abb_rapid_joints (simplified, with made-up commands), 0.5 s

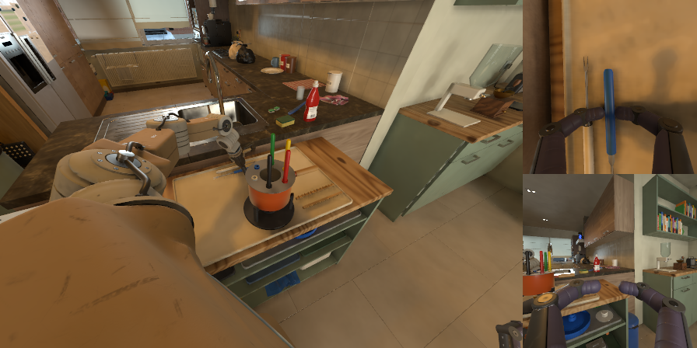R joints -5 33 -14 111 -17 20 125, 429 -160 225, 66 71 25, 74 -67 -6, 23, tips 0 -20 130, 0 19 130. L joints 53 64 -62 52 -54 -8 143, 438 631 8, 34 10 -93, -26 -94 -20, 13, tips 0 15 129, 0 -15 130. Torso joints 535. Base. Head 50 42. Camera 71 65 591, 47 57 -67, 77 -64 0
T_ROB_R: MoveAbsJ [-5.0,32.9,-13.7,111.0,-16.5,20.5,124.9], v10, fine, tool0;
T_ROB_R: g_MoveTo 22.9;
T_ROB_R: Set_thumb [0.0,-20.1,130.0];
T_ROB_R: Set_index [0.0,19.4,130.5];
T_ROB_L: MoveAbsJ [53.4,64.0,-62.0,52.0,-54.0,-7.6,142.8], v10, fine, tool0;
T_ROB_L: g_MoveTo 12.7;
T_ROB_L: Set_thumb [0.0,14.5,129.2];
T_ROB_L: Set_index [0.0,-14.8,130.3];
Set_torso [535.4];
Set_base [0.0,0.0,0.0];
Set_head [50.2,42.2];

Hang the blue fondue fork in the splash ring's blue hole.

T_ROB_R: MoveAbsJ [-4.9,32.9,-13.7,111.0,-16.6,20.4,124.9], v10, fine, tool0;
T_ROB_R: Set_thumb [0.0,-20.0,130.0];
T_ROB_R: Set_index [0.0,19.5,130.4];
T_ROB_L: MoveAbsJ [53.2,63.7,-62.0,51.7,-53.7,-7.5,142.7], v10, fine, tool0;
T_ROB_L: g_MoveTo 0.0;
T_ROB_L: Set_thumb [0.0,11.7,128.4];
T_ROB_L: Set_index [0.0,-8.9,128.8];
Set_head [50.0,42.2];
